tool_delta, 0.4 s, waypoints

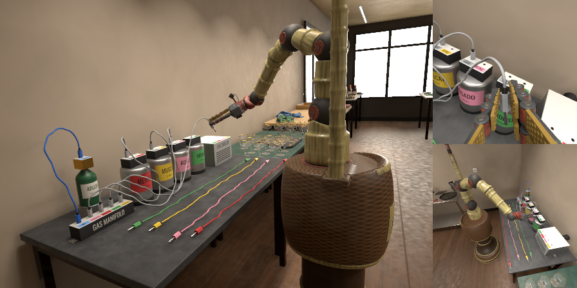R -34 210 1575, -89 44 11, 2 -21 98, 16. Base. Camera 1265, -1 21 98, 100 6 0

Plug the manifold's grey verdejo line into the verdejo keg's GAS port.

R577527581473541528484
